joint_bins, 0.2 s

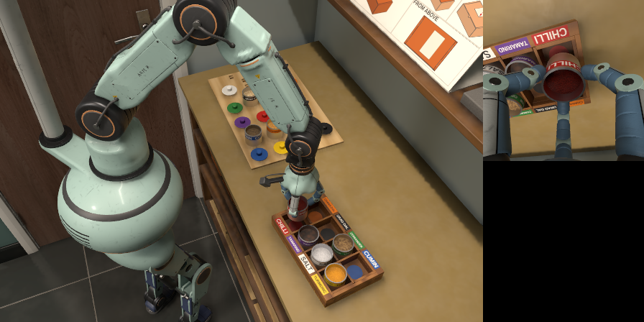R joints 66 37 112 7 30 -90, 186 -422 107, 0 0 -100, 95 31 0, 48, tips 0 -32 146, 28 16 146, -28 16 146. Torso joints 322. Base. Camera -447 -759 1090, 51 42 -75, 60 -80 -4

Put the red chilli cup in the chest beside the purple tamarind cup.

132 130 128 132 126 121 59 128 128 128 128 128 128 128 128 128 128 128 128 128
